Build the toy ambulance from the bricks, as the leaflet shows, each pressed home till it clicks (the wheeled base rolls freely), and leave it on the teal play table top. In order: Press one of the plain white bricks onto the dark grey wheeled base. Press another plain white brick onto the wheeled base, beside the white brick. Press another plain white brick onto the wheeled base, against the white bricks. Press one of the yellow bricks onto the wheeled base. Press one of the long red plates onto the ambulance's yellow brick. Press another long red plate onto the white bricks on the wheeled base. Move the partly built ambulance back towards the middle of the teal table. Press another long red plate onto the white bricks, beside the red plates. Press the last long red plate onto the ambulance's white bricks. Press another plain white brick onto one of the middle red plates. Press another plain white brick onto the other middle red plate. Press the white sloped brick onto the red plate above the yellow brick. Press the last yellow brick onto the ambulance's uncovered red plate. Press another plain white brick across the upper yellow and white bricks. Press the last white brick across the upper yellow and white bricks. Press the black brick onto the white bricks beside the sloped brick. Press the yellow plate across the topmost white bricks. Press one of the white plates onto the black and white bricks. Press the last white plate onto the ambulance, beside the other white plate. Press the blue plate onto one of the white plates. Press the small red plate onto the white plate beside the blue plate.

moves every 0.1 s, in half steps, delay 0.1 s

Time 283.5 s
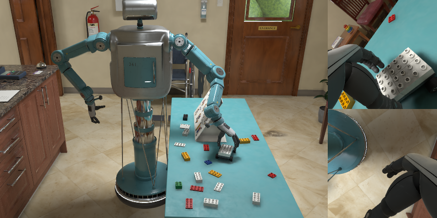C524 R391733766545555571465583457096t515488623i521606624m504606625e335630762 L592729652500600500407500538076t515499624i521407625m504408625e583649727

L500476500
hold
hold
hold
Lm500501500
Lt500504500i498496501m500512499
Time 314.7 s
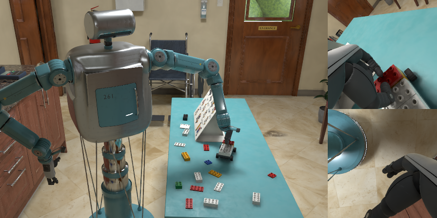C524 R366734596503555584491583446096t515488623i521606624m504606625e320630564 L595731662500600501460501408008t518469606i518437607m506455563e562623670

L497536496
L497538496
L498538495
L504504500499500502500
hold
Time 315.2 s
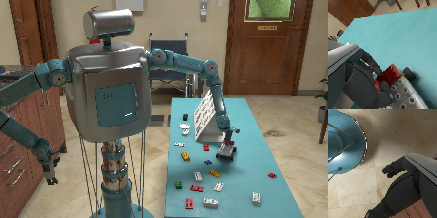C524 R365734596503555584491583446096t515488623i521606624m504606625e320630564 L595733662502600501461502408008t518468604i518436606m506455563e561625670

hold
hold
hold
L501506498
L499504497
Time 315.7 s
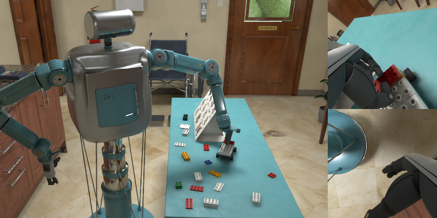C524 R366734596503555584491583446096t515488623i521606624m504606625e320630564 L595732662501600501461502408008t517469606i518437607m506455563e562624670

L499502497
L498500499
L498502499t501496498i501505498
L496506496499502502500t500499500i500501500
L495506493498502504500t500501500i500499500
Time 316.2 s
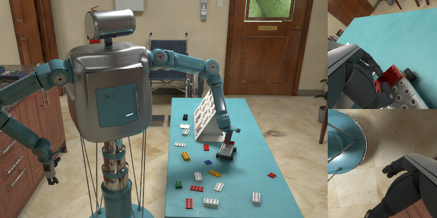C524 R366733596503555584491583446096t515488623i521606624m504606625e320630564 L595732662501600501460501408008t518469606i518438608m506455563e562624670

L496504494t500502500i500498500
L496498498t500503501i500497500
L498492499t499504501i499496500
L500490500t499502499i499497500m500500501
Lt500501499m500501505
